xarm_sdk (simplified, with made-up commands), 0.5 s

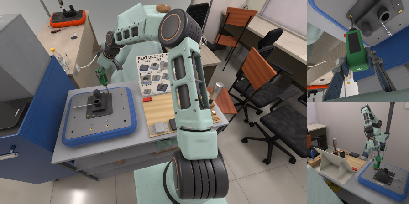R 683 290 264, 28 50 -82, -87 49 0, 41. Base. Camera -6 118 773, 61 -14 -78, -23 -97 0
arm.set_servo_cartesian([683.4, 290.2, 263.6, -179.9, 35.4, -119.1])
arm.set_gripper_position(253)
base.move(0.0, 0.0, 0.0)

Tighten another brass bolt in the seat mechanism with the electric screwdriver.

arm.set_servo_cartesian([682.9, 289.8, 255.2, -179.8, 35.4, -119.1])
arm.set_gripper_position(195)
base.move(0.0, -0.2, 0.0)
